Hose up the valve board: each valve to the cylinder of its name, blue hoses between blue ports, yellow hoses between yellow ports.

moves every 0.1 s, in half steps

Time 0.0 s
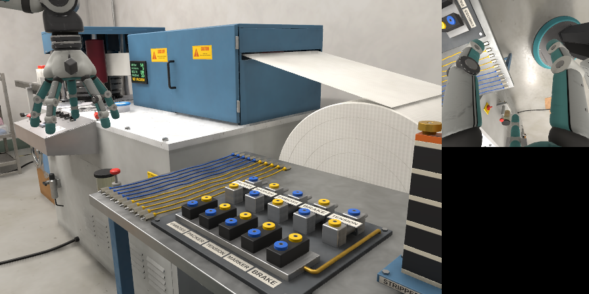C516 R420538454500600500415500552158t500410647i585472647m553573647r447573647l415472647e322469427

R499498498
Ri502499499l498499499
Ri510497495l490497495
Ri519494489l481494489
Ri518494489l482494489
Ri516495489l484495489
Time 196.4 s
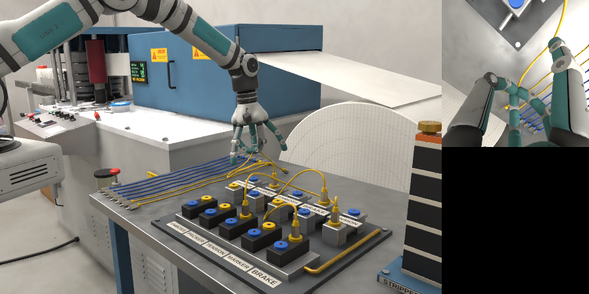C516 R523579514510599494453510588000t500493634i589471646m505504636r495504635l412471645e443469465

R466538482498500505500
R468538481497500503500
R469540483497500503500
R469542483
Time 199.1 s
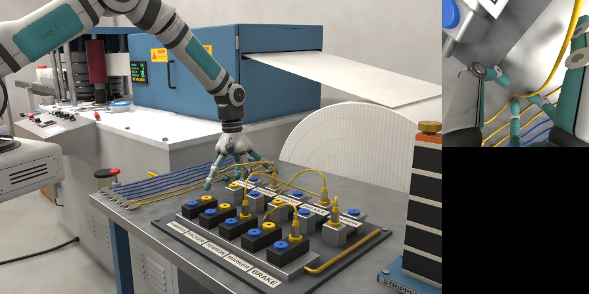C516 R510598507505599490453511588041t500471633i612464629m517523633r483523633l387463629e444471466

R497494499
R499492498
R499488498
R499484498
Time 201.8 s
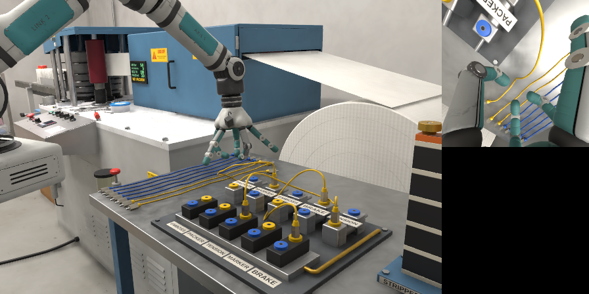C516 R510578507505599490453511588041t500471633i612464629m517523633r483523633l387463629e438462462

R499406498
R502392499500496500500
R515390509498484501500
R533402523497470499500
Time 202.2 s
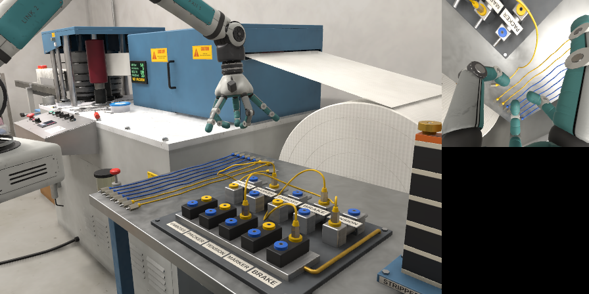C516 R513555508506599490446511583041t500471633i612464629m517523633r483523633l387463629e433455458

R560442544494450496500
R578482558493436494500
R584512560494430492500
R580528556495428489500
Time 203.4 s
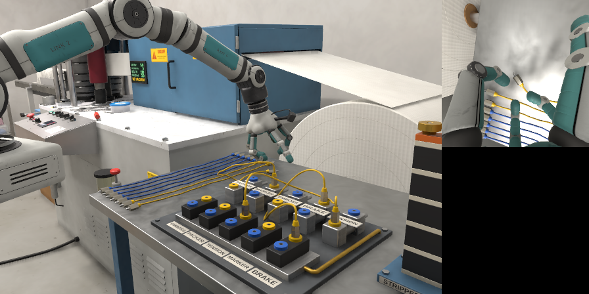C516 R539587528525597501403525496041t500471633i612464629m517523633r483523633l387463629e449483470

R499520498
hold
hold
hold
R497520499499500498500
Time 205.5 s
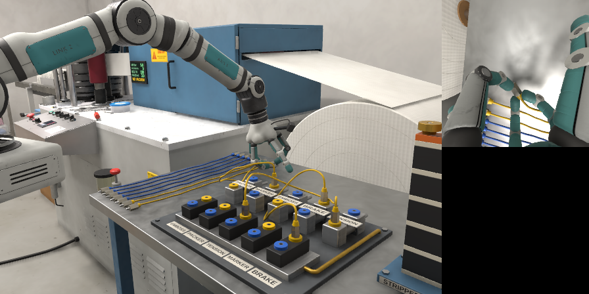C516 R539591528526597501404526497021t500482632i612464629m512515633r489515633l388464630e449486471

R499464498t500504497i494502505
R500480500t500505497i494502505m496496497l506502505
R497492499i494502505r504496497l506502505
Ri494502505l506502505
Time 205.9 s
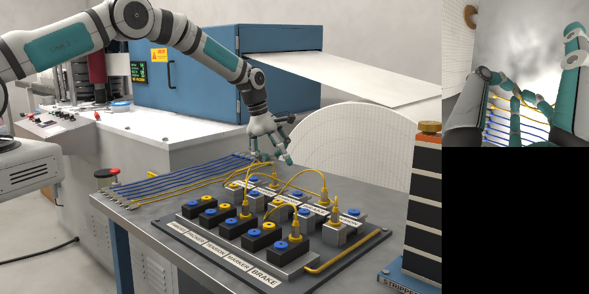C516 R539587528526597501403526497020t500482632i606466635m512515633r489515633l395466636e449484471

R499498498i494502504l506502504
Ri494502504l505502504
Ri494502504l503501502
Ri493502504l503501502
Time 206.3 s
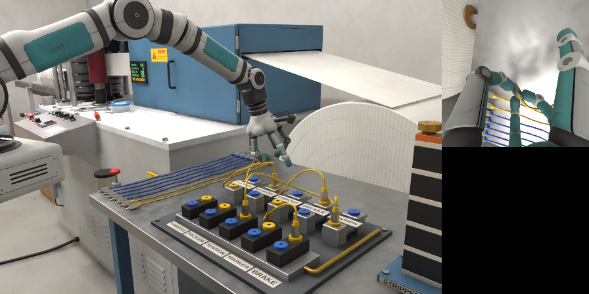C516 R539587528526597501403526497020t500482632i599468640m512515633r489515633l400468640e449484471

Ri493502504l500500499
Ri493502504
Ri494502503
R497494497
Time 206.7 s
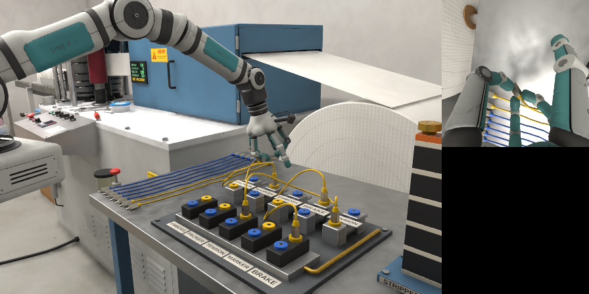C516 R539587527526597501403526497020t500482632i591470644m512515633r489515633l405469643e449484471

R497474488500504500500m495496496r504496496
R494450476500512500500t500505496
R494422464500520500500
R490406456500528500500
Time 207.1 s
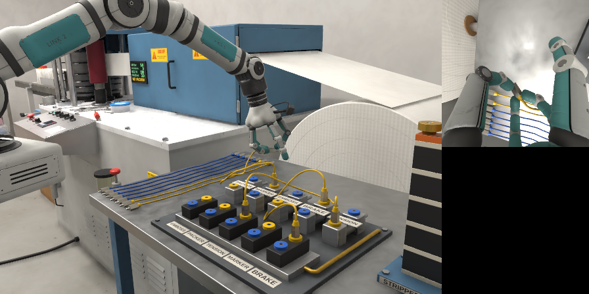C516 R538577523526597499404526505020t500482632i589471645m512514632r489515632l405469643e446476468

R488398446500536500500
R488400436498542501500
R488406425498546501500
R487414417500548500500
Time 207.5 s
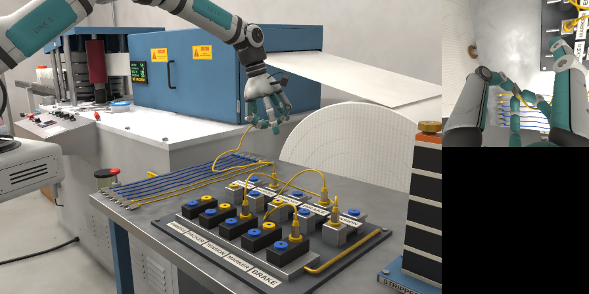C516 R536555509525596491410526535020t500482632i589471645m512514632r489515632l405469643e440463460

R485426407500550500500
R483438397498552501500
R482454390498552501500
R481466387499552503500
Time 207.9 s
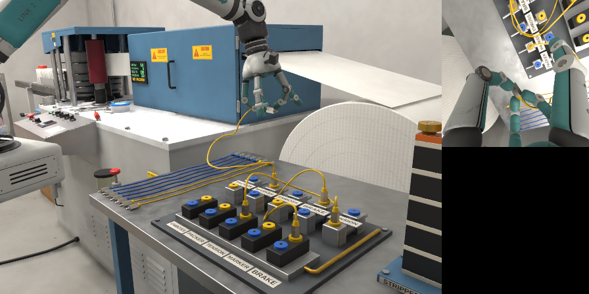C516 R532542486520596482430527566020t500482632i589471645m512514632r489515632l405469643e435452450

R481480382502550504500
R480488380507546506500
R480494380520544511500
R482498378533540517500
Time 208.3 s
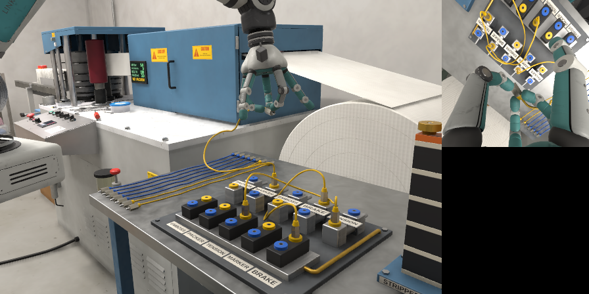C516 R528539460508599485458517589020t500482632i589471645m512514632r489515632l405469643e431446438

R483502375542532517500
R481506376548524517500
R482516378553514517500
R482530384554504514500
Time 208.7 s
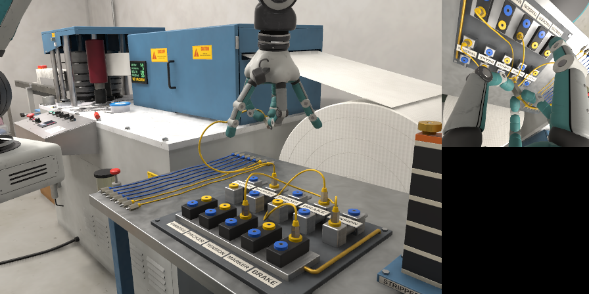C516 R524541434494598521476479595020t500482632i589471645m512514632r489515632l405469643e432444421

R484550398550500512500m494497496r505497497
R487566417543500510500
R490572446532500508500
R493568473522500506500
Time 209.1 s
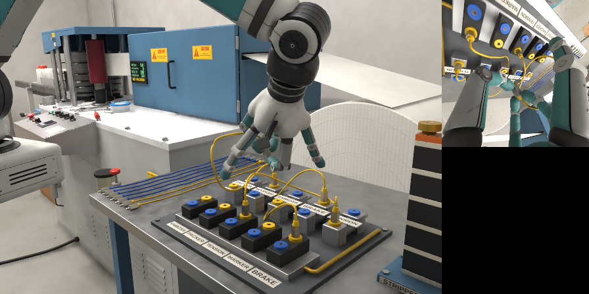C516 R521554416487585551479447582020t500482632i589471645m511515632r489515632l405469643e442454407

R496554491512500504500
R497540499505500502500
R498520501
Rm496495496r504495496
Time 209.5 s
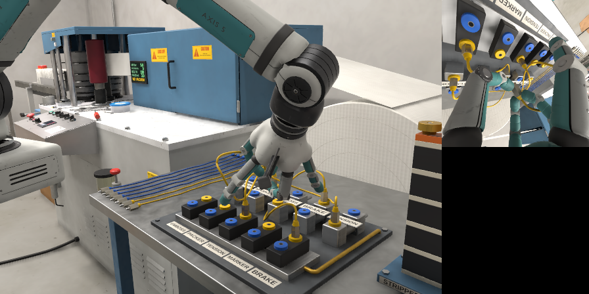C516 R521564415485581557480441578020t500482632i589471645m511515632r489515632l405469643e447459403

hold
hold
hold
hold
R497498503
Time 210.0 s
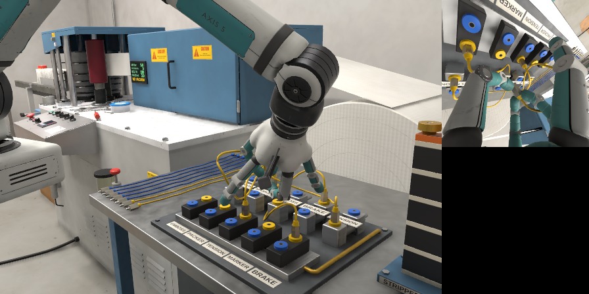C516 R521564415485581557480442579020t500482632i589471645m512514632r489514632l405469643e447459403

hold
hold
hold
R498518501502500499500
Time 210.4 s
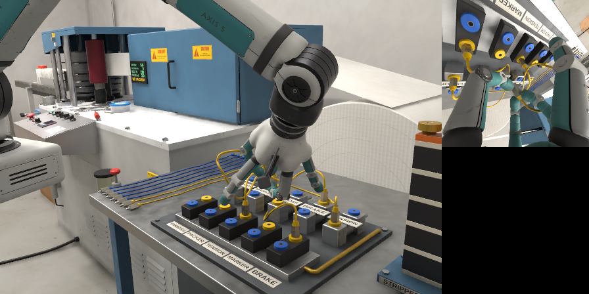C516 R521564415486581557480441579020t500482632i589471645m512514632r489514632l405469643e447459404

R498538501
R498554501503500501500
R498560501
R497550499
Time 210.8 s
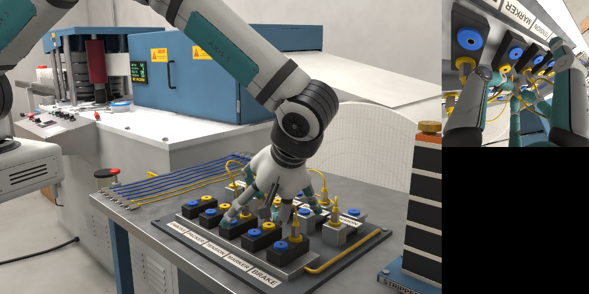C516 R521576416485580558480440577020t500482632i589471645m512514632r489514632l405469643e451465402

R497534499
R497522499t500505497m496496497r504496497
R498514501
R499508498
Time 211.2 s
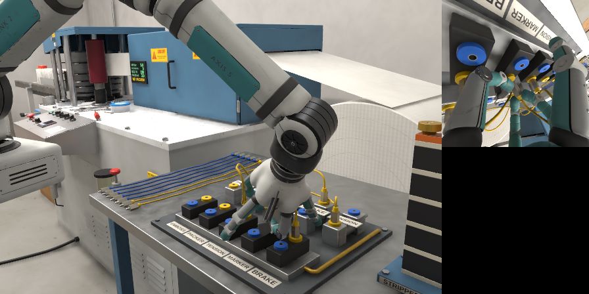C516 R521581415485580558480440578020t500482632i589471645m512514632r489514632l405469643e453468401

R498504496
R498504496
R498504496
R500504496
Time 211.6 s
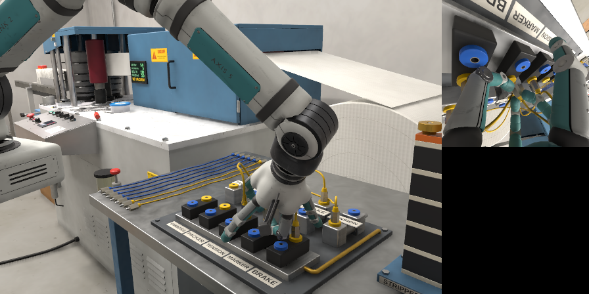C516 R521582415485580558480440577020t500483632i589471645m512515633r489516633l405469643e454468401

R500504496
R500504494t500503498
hold
R499502492r504494496l495498497
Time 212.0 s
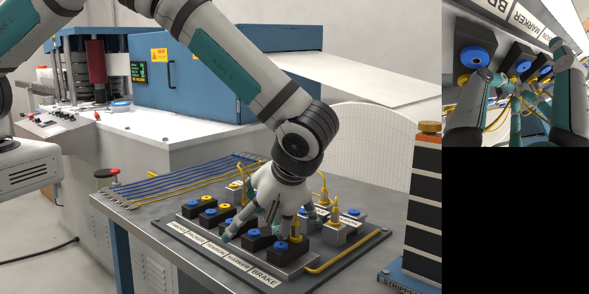C516 R521582415485580558480440577021t500484631i589471645m512516633r489516633l405469643e454469401

R501502491
R501500491497500499500
R501500491495502498500
R501500493490502498500m496494496
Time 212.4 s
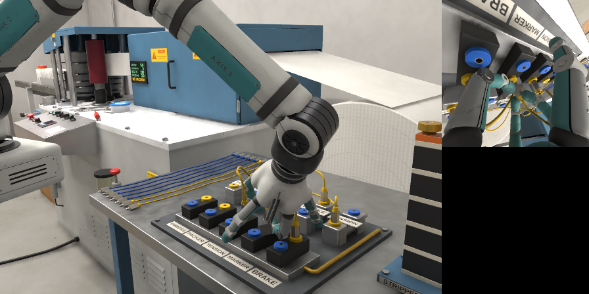C516 R521581414486581556480442579020t500486630i589471645m512516633r488516633l406470644e453468401

R501498493488500496500
R500500494490500496500
Rt500501500
R497504499
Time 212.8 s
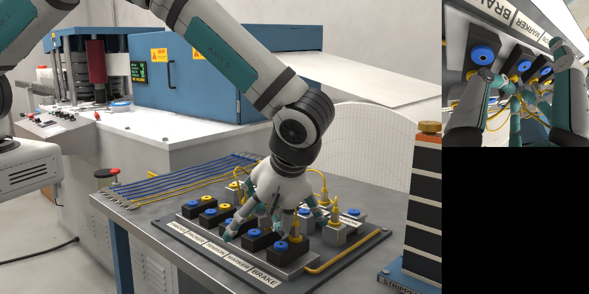C516 R522581413487584552479446582018t500487630i589471645m512515633r488515632l402468641e452466402

R498498501500500500500
hold
hold
R498502501r504497498
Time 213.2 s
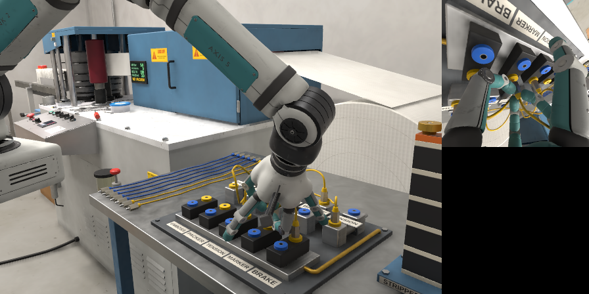C516 R522580413487584552479446582015t500487630i589471645m511513632r489512631l401468641e452465402

Rm496496498
hold
hold
Rt500501499
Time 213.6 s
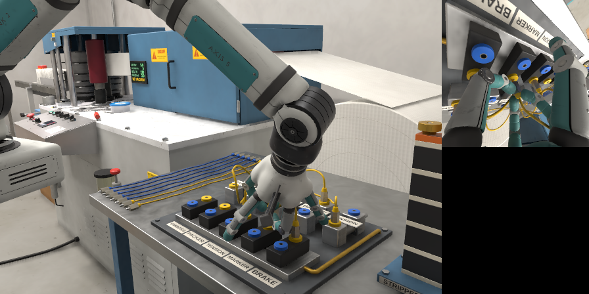C516 R522580413487584552479446582014t500487630i589471645m511513632r489512631l401468641e452465402

Rm495497497
hold
hold
hold
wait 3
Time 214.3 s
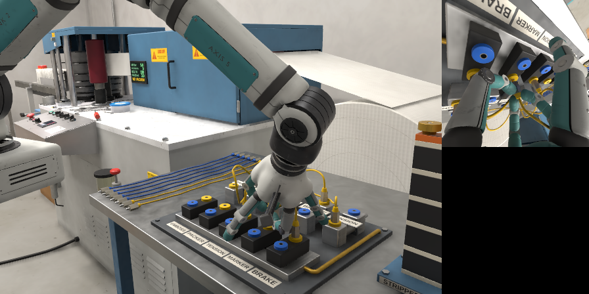C516 R522580413487584552479446582014t500488629i589471645m511513632r489512631l401468641e452465402

hold
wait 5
R496504500498500501500
R496506500488500498500t500503499i501500500m494495496r506496497
R496508500476500495500t500504498m493494495r507495496
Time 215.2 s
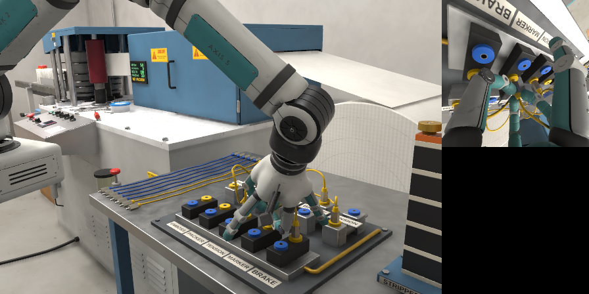C516 R522580413488586549478449583014t500489629i589471645m511513632r488512631l401468641e451464403

R493506505469500493500
R494500507465500493500i499500500m493494495r507495497
R494498507466500492500m493494495
R496498502471500493500t500503498m493494495
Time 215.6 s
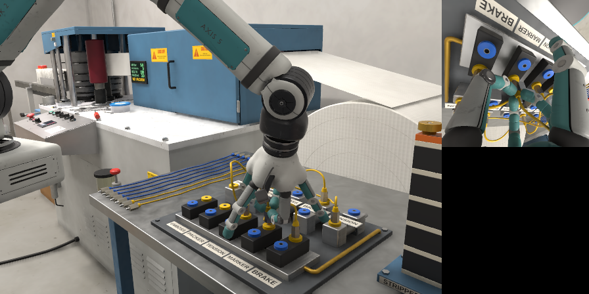C516 R522580413493596527476472593011t500489629i589471645m511511632r489510630l401468641e447457410

R496498500471500493500
R496498500472500494500t500504497m493494495
R496498502474500494500
R498498501478500494500r506496497
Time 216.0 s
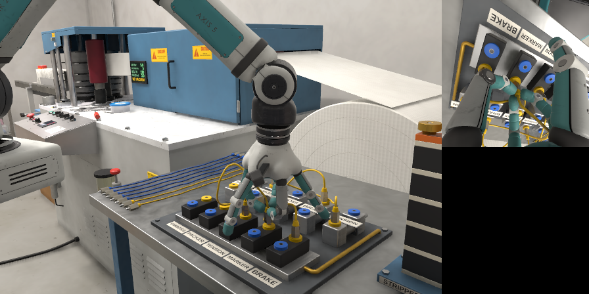C516 R521580412498600507475492597010t500489630i589471645m511511632r490509630l401468641e443453416

R498500501488500496500t500505496
Rr506496497
Rm493494494
hold
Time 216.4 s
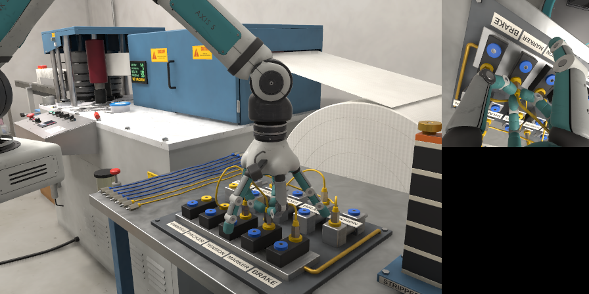C516 R521579412500600502475498597010t500489630i589471645m511511632r490508630l401468641e443453417

Rt500507494i501500500m491492493r507495496
R500500500497500499500t500511491m489489490r509492493
R500502500496500500500m489489489r510492492
R498504501t500512490r510492492
